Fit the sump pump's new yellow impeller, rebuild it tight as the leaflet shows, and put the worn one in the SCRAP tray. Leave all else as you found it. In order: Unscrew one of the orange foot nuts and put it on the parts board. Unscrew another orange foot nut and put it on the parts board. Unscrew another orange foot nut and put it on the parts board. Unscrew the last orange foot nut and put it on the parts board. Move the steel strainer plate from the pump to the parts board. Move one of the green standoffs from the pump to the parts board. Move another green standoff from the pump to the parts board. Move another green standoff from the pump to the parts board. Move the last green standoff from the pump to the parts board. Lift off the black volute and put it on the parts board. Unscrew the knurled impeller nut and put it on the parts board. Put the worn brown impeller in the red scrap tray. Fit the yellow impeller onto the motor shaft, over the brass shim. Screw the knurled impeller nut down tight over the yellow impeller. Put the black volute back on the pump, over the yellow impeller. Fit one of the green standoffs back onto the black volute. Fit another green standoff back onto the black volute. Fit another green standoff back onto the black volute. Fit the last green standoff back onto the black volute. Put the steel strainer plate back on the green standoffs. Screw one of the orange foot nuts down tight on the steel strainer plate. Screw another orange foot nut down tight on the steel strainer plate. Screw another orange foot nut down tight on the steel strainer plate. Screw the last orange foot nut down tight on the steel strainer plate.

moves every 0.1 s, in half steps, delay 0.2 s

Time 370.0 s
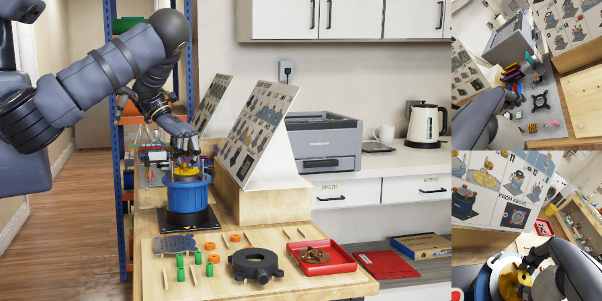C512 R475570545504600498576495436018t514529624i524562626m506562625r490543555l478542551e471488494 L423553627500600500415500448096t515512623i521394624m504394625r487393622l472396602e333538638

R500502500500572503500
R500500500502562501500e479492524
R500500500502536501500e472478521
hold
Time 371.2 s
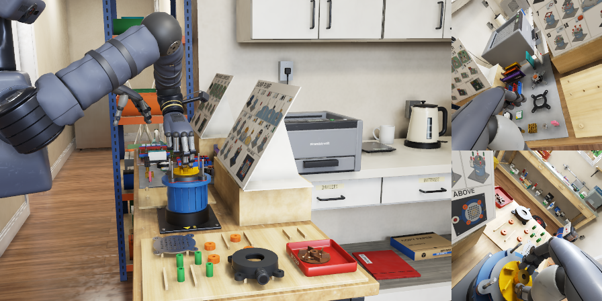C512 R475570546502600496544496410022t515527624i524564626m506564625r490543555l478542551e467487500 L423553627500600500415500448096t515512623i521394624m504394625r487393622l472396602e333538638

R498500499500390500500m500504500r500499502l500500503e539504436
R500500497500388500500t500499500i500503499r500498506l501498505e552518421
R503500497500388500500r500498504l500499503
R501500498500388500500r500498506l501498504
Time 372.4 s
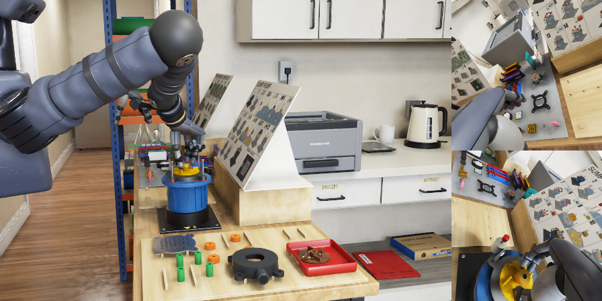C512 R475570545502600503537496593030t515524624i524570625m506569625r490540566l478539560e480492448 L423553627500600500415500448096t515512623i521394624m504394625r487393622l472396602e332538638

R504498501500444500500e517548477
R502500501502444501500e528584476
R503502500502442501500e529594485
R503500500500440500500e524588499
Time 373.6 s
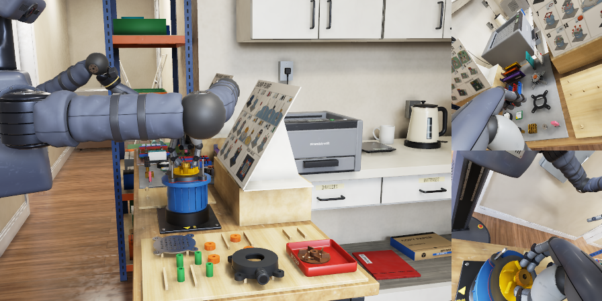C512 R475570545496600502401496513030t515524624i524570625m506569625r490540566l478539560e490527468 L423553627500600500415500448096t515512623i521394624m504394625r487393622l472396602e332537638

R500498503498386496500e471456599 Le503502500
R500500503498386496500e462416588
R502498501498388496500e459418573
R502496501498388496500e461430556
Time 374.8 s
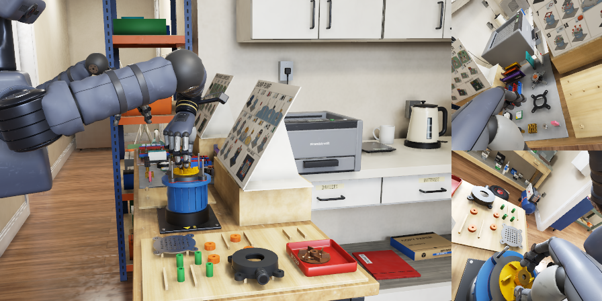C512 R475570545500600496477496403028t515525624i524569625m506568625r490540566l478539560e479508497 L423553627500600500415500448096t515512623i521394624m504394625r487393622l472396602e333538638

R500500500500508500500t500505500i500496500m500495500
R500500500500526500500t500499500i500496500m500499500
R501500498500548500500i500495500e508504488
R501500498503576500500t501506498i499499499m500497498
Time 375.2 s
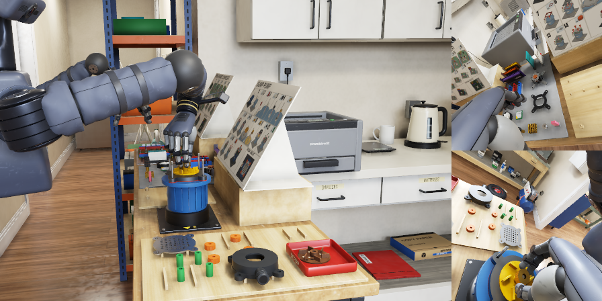C512 R475570546499600496467496406021t515528625i524564625m506564626r490540566l478539560e479508497 L423553627500600500415500448096t515512623i521394624m504394625r487393622l472396602e333538638

R500500500503600500500t502512497i499499499m500494498r500500498l501500498e523508454
R501500498502610501500t502512497i499498499r500500497
R501500498500612500500t502512497i499496499l501501497e526496420
R500500497500612500500t502512497i499494499m500494498r500500497e528504405
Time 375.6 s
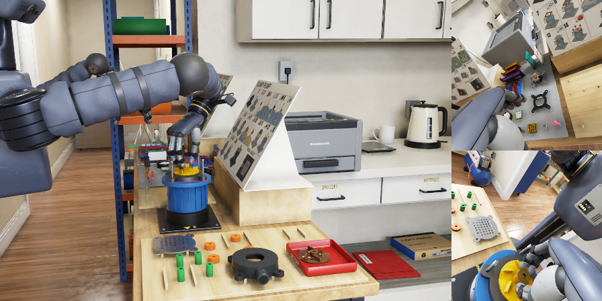C512 R475570546498600498414497448019t515530624i524565625m506563625r490540564l479539558e484510488 L423553627500600500415500448096t515512623i521394624m504394625r487393622l472396602e332538638

R500500497502612501500t502512497r500500497l501500498e528522387
R500500497503612500500l500500498
R498500499503612500500t502513497r500501497l500500498
R498500499503612500500i499495498l500500498
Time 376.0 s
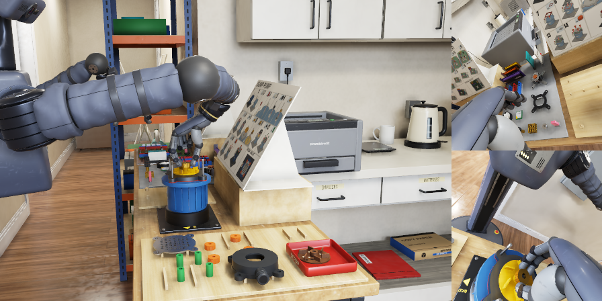C512 R475570546497600500405497531018t515530624i524564625m506563625r490540561l479540555e488512465 L423553627500600500415500448096t515512623i521394624m504394625r487393622l472396602e332538638

R498500499503610500500e481456411
R497500500503596500500t502511497r500501498l500501498
R497500500503580500500t502513497r500501498e468424473
R497500503502572501500r500501498l500501498
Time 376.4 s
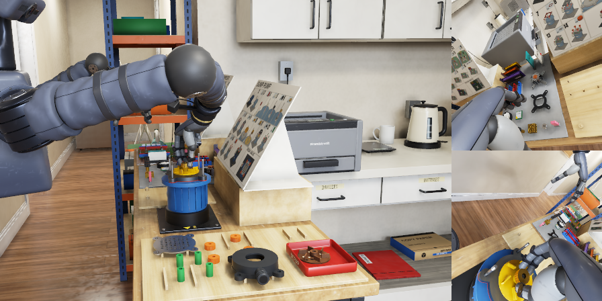C512 R475570545499600503456497590018t515530624i524564625m506563625r490541558l478540553e485503447 L423553627500600500415500448096t515512623i521394624m504394625r487393622l472396602e332538638

R497500503500556500500r500501499l500501499
R497500503500538500500
R499500502500530500500
R499500502498530499500e455432541
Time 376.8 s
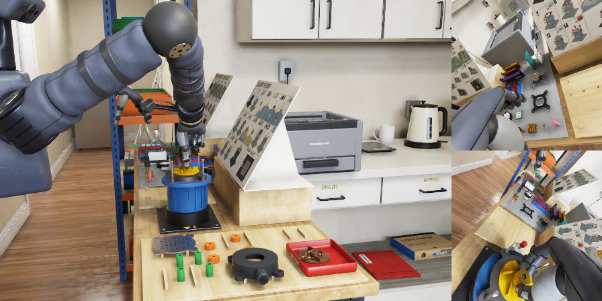C512 R475570545500600504498496600018t514529625i524563625m506562625r490542556l478542551e476485450 L423553627500600500415500448096t515512623i521394624m504394625r487393622l472396602e333538638

R499500502498530499500e469456531
R499500502500528500500e487480515
R499500502500528500500e502500504
R499502502498536499500e521526491
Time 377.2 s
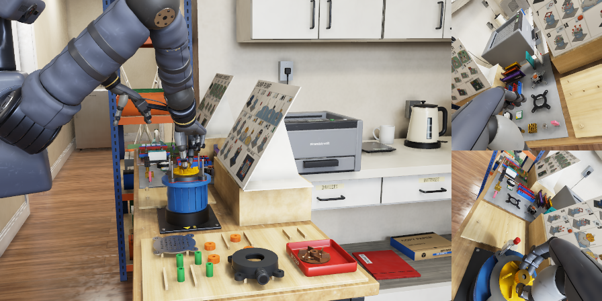C512 R475570545500600504520496598018t513530625i524563625m506563626r490542556l478542551e470475455 L423553627500600500415500448096t515512623i521394624m504394625r487393622l472396602e332538638

R499502502500556497500e540556487
R500500503501576498500t505513496m500493497e537548513
R500500503501590498500
R499500504498602499500e488484597
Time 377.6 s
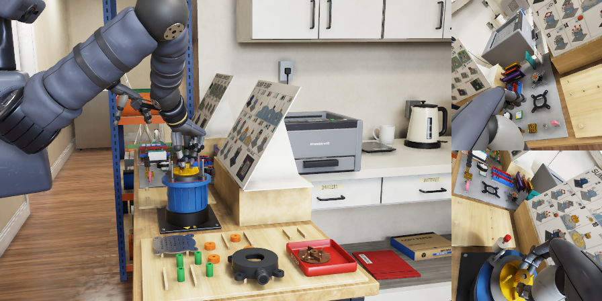C512 R475570545502600503557496582018t514530625i524564625m506563626r490542556l478542551e476483455 L423553627500600500415500448096t515512623i521394624m504394625r487393622l472396602e332538638

R500500506498612499500
R500500506500614497500e468484622
R502500504500614497500e477506611
R502500504498614499500e505550590
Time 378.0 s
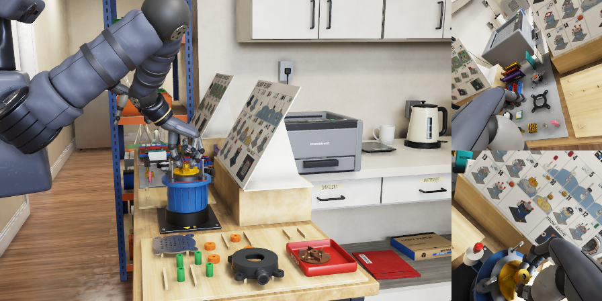C512 R475570545504600501599496515018t515530624i524564625m507563625r490542556l478542551e472480477 L423553627500600500415500448096t515512623i521394624m504394625r487393622l472396602e332538638

R502500504497614500500
R503500503497614500500
R500500503498602499500m499495498e486522556
R502500501498584499500
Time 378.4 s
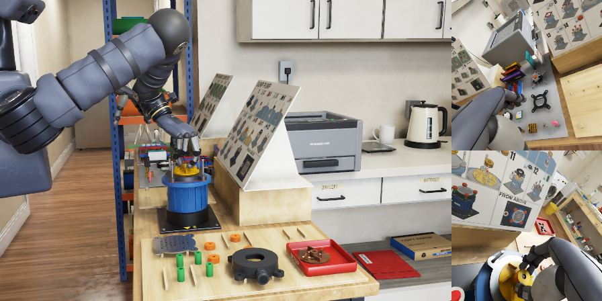C512 R475570545503600498576496435018t514529624i524563625m507562625r490542556l478542551e472489494 L423553627500600500415500448096t515512623i521394624m504394625r487393622l472396602e333538638

R502500501499574502500e492516528
R503500500499562502500e474490528
R503500500499534502500e473480522
hold
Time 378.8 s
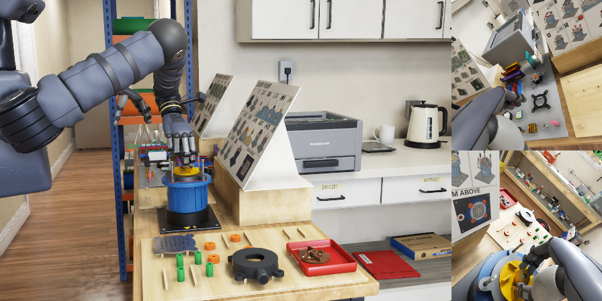C512 R475570546502600496529496404018t515530624i524563625m506563625r490542556l478542551e469490501 L423553627500600500415500448096t515512623i521394624m504394625r487393622l472396602e332538638

hold
hold
hold
R500498500500498500500t502509498i500497499m500496499
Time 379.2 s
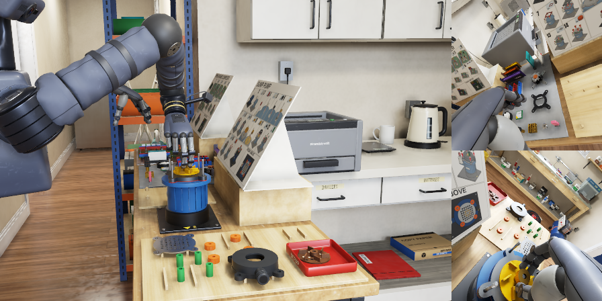C512 R475570546501600496525496403018t515530624i524564625m506563625r490542556l478542551e467489502 L423553627500600500415500448096t515512623i521394624m504394625r487393622l472396602e332538638

R501500498500492500500t500502500i500499500m500499500
R503500500500474500500t500499500i500501500m500501500
R500500500499452502500t500498500i500502500m500503500
R500500500497424500500t500497500i500504500m500504500
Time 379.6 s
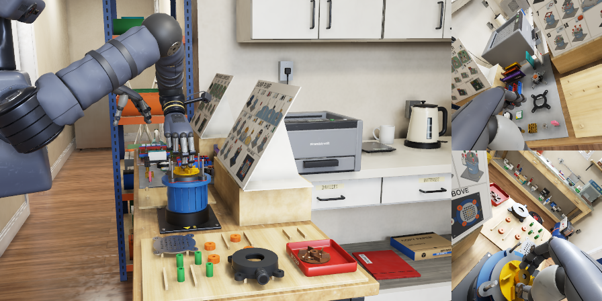C512 R475570546502600497534496406020t514528625i524564625m505564625r490542556l478542551e467488501 L423553627500600500415500448096t515512623i521394624m504394625r487393622l472396602e332538638

R500500497498400499500t500497500i500504500m500503500e512480458
R497500497500390500500t500497500i500501500e538504433
R498500499500388500500i500501500m500502500r500499502l500499501e547514419
R501500498500388500500r500500503l500500502
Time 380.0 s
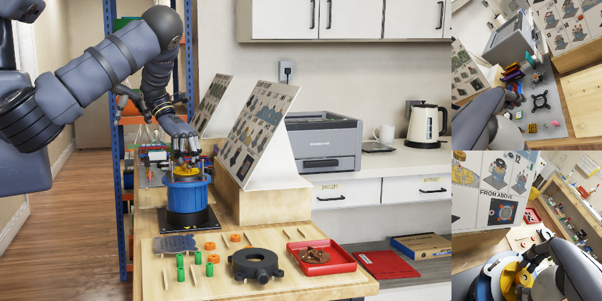C512 R475570546504600498586496450028t515525625i524568625m505568626r490542556l478542551e471486492 L423553627500600500415500448096t515512623i521394624m504394625r487393622l472396602e332538638

R500498500500388500500r500500503l500500503e531496398
R500498500500388500500r500500502l500500502
R500500497500390500500r500500502e527518381
R503500497500394500500r500500502l500500502
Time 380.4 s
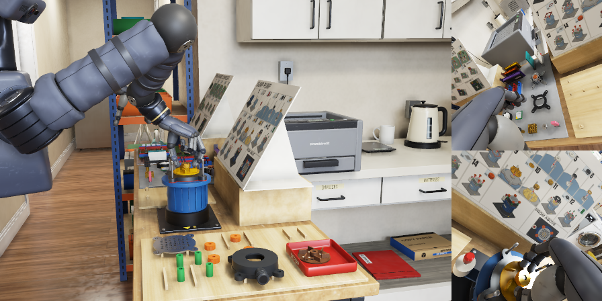C512 R475570546504600501594496533030t515524625i524569625m505569626r490542560l478541554e478487470 L423553627500600500415500448096t515512623i521394624m504394625r487393622l472396602e332538638

R503500497502400501500m501500500e510526398
R503502500502416501500r500500502
R503500500502434501500r500499501l501499501
R503500500502444501500r500499501
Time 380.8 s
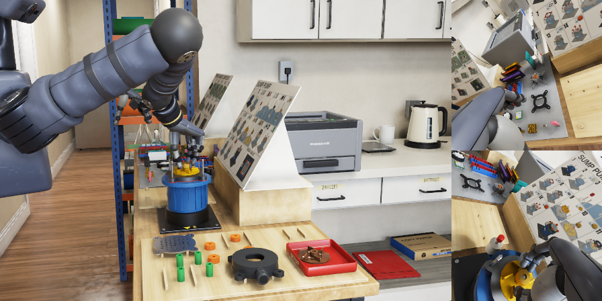C512 R475570545503600503547496588030t515524625i524569625m506569626r490542562l478541556e480492450 L423553627500600500415500448096t515512623i521394624m504394625r487393622l472396602e332538638

R504500501500446500500r500500502l500500501
R503500503500446500500r500500502l500500502e515542479
R502500501500444500500e528580476
R503500500500442500500i500501501r500499501e530594483
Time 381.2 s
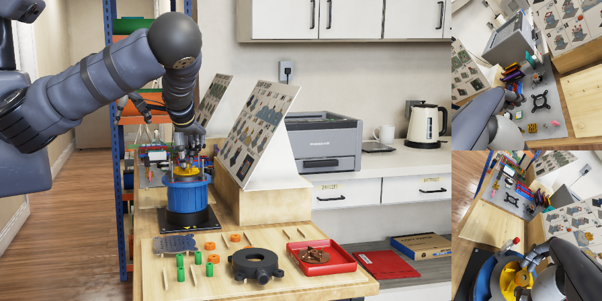C512 R475570546501600504507496600030t515524625i524569625m506569626r490541564l478541557e482497445 L423553627500600500415500448096t515512623i521394624m504394625r487393622l472396602e332538638

R503500500500440500500r500499501l501499501e525592498
R501502498500430500500r500499501e523596517
R500502500500414500500e520592541
R500500500500400500500
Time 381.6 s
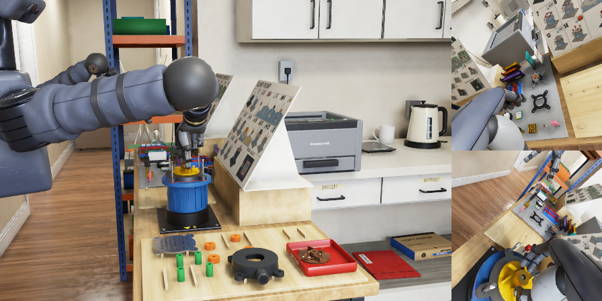C512 R475570546499600503461497592030t515524625i524570626m506569626r490540565l479540559e488517444 L423553627500600500415500448096t515512623i521394624m504394625r487393622l472396602e332538638

R502500501500392500500
R500500503498388499500
R497500503498386499500e495496614
R499500502498386499500e487482615 Le498494499
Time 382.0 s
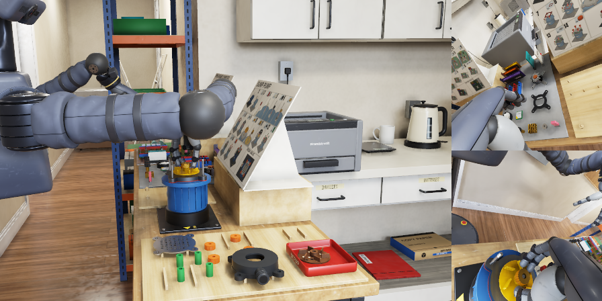C512 R475570545496600502407496536030t515524625i524570626m506569626r490540566l479539559e490528462 L423553627500600500415500448096t515512623i521394624m504394625r487393622l472396602e333538638

R500500503497386497500
R500502503498386496500e473462600
R499502502498388496500e463418590
R502498501498388496500e459414573
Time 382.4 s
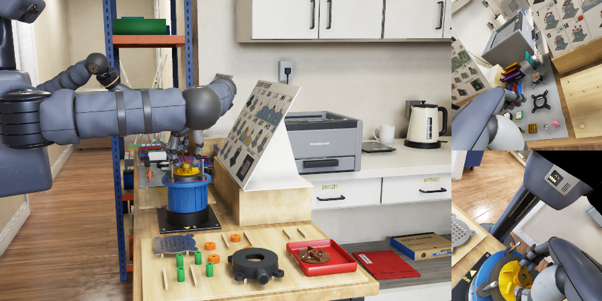C512 R475570546495600499412496453031t515524625i524570626m506569626r490540566l479539559e487524485 L423553627500600500415500448096t515512623i521394624m504394625r487393622l472396602e332538638

R503498500498386496500e461432559
R503498500498408496500i500500499e470450535
R503498497498454496500
hold
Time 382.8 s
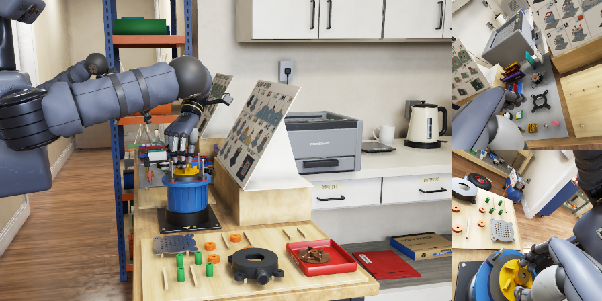C512 R475570546498600496472496404030t515524625i524570626m506569626r490540566l479539559e479509497 L423553627500600500415500448096t515512623i521394624m504394625r487393622l472396602e332538638

R503500500500498497500
hold
R500498500500500500500
R500498500
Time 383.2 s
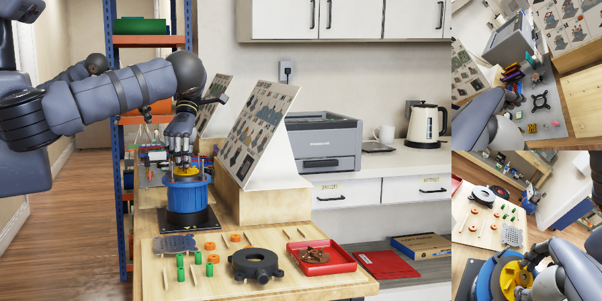C512 R475570546500600496477496403031t515524625i524570625m506569626r490540566l479539559e479508498 L423553627500600500415500448096t515512623i521394624m504394625r487393622l472396602e332538638

Rt500506500i500496501m500494500
R500500500500502500500
R498500499500504500500t500506500i500495500m500494500
R498500499500504500500t500502500i500493500m500499500
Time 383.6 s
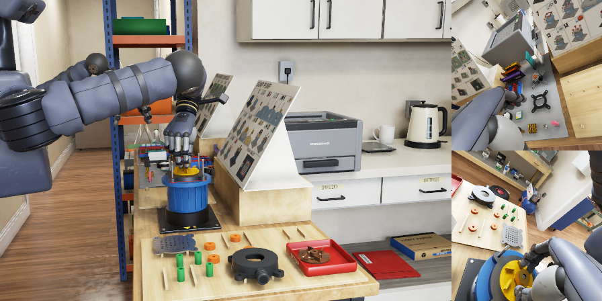C512 R475570546499600496477496403023t515528625i524567626m506565626r490540566l479539559e479508498 L423553627500600500415500448096t515512623i521394624m504394625r487393622l472396602e332538638

R500500500500514500500t500500499i500493499
R500500500500534500500t500503499i500499499m500498499e504502493
R500500500500558500500t501508498i499498498m500495498
R500500500500584500500t502512498i499496499m500494498r500500497l500500497e517508467
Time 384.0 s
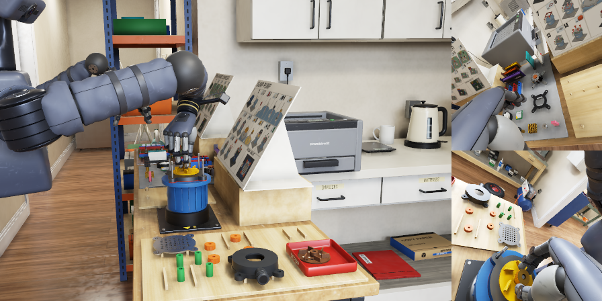C512 R475570546499600496458496409020t514528624i525563625m507564626r490540566l479539559e480509497 L423553627500600500415500448096t515512623i521394624m504394625r487393622l472396602e332538638

R501500498503602500500i499495499
R501500498503608500500t501510498r500500497e527500431
R500500497502608501500t501511497i498494498m499494498r500500497l501501498
R500500497500608500500t502512496l501501498
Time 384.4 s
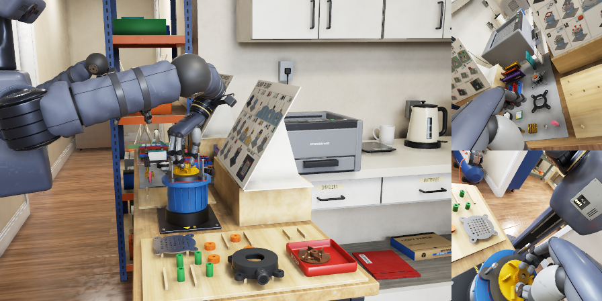C512 R475570546497600499411497454019t515530625i524563625m507563626r490540563l479539556e484510486 L423553627500600500415500448096t515512623i521394624m504394625r487393622l472396602e332538638

R498500499500608500500t502514496i499494498r500500497l500501498e525524393
R498500499502608501500r500500497l500500498
R500500497502608501500l500500498
R498500499503608500500r500501498l500501498e491472403
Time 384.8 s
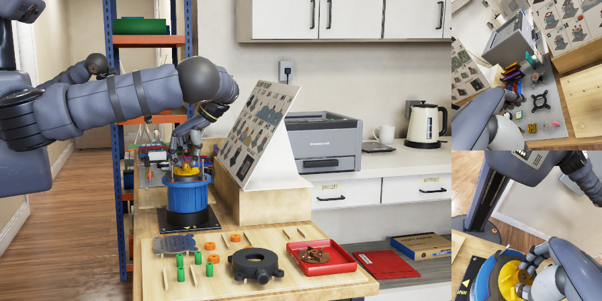C512 R475570546497600501406497534018t515529624i524563625m506562625r491540559l479541554e489513464 L423553627500600500415500448096t515512623i521394624m504394625r487393622l472396602e332538638

R497500500503604500500
R497498500502594501500t502512497r499501499l500501499e474438447
R499500502502584501500t504513497m500494498r499501499
R499500502501566498500l500500499
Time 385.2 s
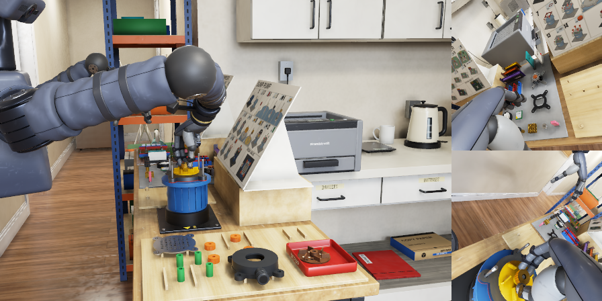C512 R475570545498600503457496590018t513530624i524563625m506563626r490541557l478542552e485503447 L423553627500600500415500448096t515512623i521394624m504394625r487393622l472396602e332538638

R499498502500544500500t505512497r500501499e467424514
R499500502500532500500t505514496r500502499
R499500502498530499500m500494497
R499500502498530499500t505514496e454426545
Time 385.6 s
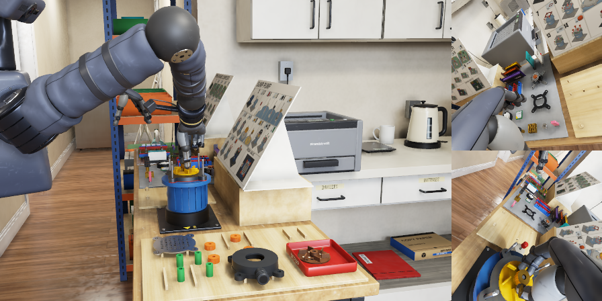C512 R475570545500600504494496600018t513529624i524562625m506562626r490542556l478542551e478487449 L423553627500600500415500448096t515512623i521394624m504394625r487393622l472396602e332538638

R499500502498530499500e463446534
R500500500500528500500t508514497i498495499e478470520
R500500500500532500500e492490509
R500500500498542499500t511514497m499492497e514518496
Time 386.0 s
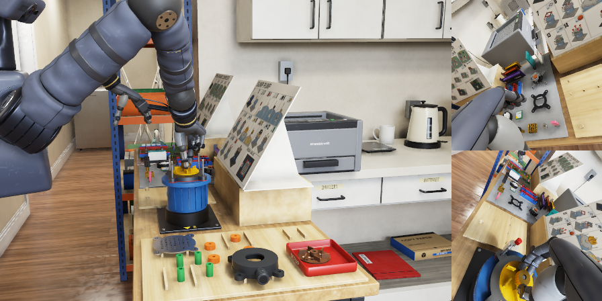C512 R475570545501600504516496599018t510530624i524562625m507563625r490543556l478542551e471476455 L423553627500600500415500448096t515512623i521394624m504394625r487393622l472396602e332538638

R499500502498550499500e530540489
R497500503500552500500i499493498
R499500504501556498500
R499500504498576499500
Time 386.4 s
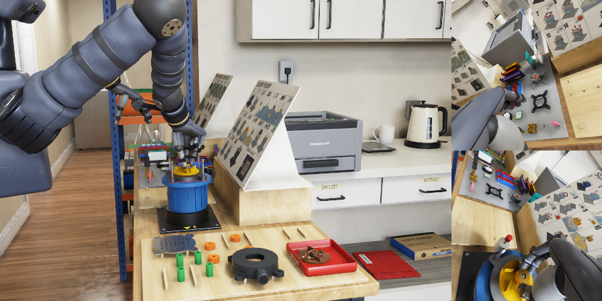C512 R475570545501600503548496588017t511531624i524563626m506563625r490543556l478542551e474481454 L423553627500600500415500448096t515512623i521394624m504394625r487393622l472396602e332538638

R499500504498598499500e505508583
R498500506500608497500
R499500504501610498500e477492614
R499500504498610499500
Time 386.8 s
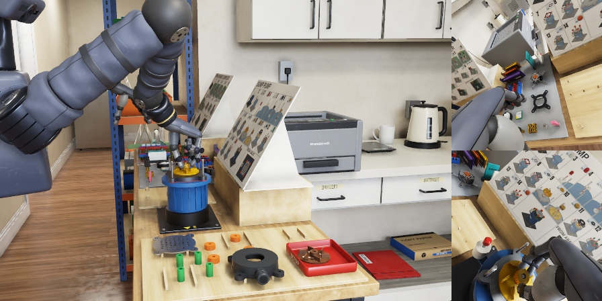C512 R475570545504600502596496529017t510530624i524563625m506562625r490543556l478542551e475482469 L423553627500600500415500448096t515512623i521394624m504394625r487393622l472396602e332538638

R499500507498610499500t512513496i498492497m500496498e501544595
R498500509498610499500e515566578
R500500506499604502500e494540569
R502500504497566500500
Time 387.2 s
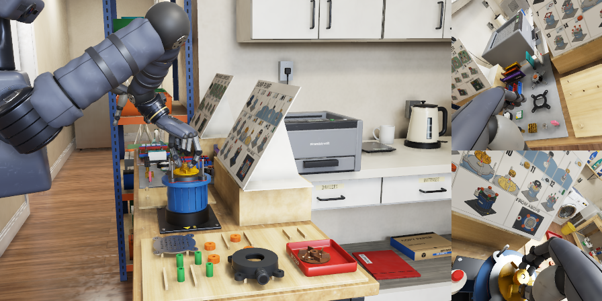C512 R475570545504600499591496459017t511530624i524563625m506562625r490543556l478542551e474488489 L423553627500600500415500448096t515512623i521394624m504394625r487393622l472396602e332538638

hold
hold
hold
Rt509510498i499495499m500495499
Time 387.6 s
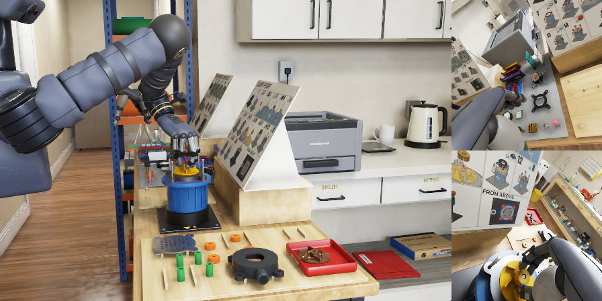C512 R475570545503600498576496435017t510530624i524562625m506563625r490543556l478542551e473490494 L423553627500600500415500448096t515512623i521394624m504394625r487393622l472396602e332538638

R502496501t503503500i499498500m500498500
R500474500t500499500i500501500m500501500
R500452500500502500500t500498500i500502500m500502500
R500452500t499497500i500504500m500504500e489474488
R498466499t502491500i500509500m500509500r500499502l500499501
